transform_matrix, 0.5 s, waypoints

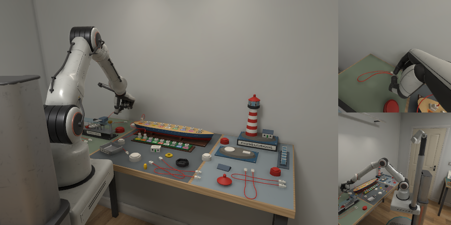R 843 79 98, 16 28 -95, 97 -20 11, 0, tips 25 52 154, 26 80 156, 9 64 89, -15 61 80, -31 59 72. Base. Camera -574 -410 534, 95 11 -29, 11 -99 -2
matrix: 0.161 0.973 0.163 0.843 0.937 -0.202 0.283 0.079 0.309 0.108 -0.945 0.098; gripper: 0.000; thumb: 0.025 0.052 0.154; index: 0.026 0.080 0.156; middle: 0.009 0.064 0.089; ring: -0.015 0.061 0.080; little: -0.031 0.059 0.072
base: 0.000 0.000 0.000

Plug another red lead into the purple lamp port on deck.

matrix: 0.606 0.724 0.329 0.776 0.721 -0.675 0.157 0.043 0.335 0.142 -0.931 0.138; thumb: 0.026 0.057 0.152; index: 0.026 0.074 0.153; ring: -0.015 0.061 0.079; little: -0.030 0.058 0.072
